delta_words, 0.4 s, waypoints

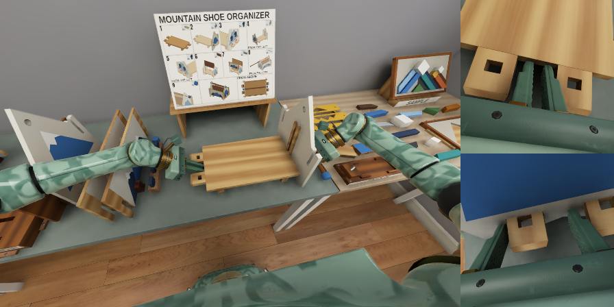R 270 487 358, -70 71 -13, -18 1 98, 76. L -113 488 316, 75 64 16, 20 0 -98, 12. Base. Camera 534, 0 78 62, 100 0 0

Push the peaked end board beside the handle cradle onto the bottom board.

R left 20 down 1 near 5 ccw 1 tipleft 1 L right 6 tipaway 0 B500500500
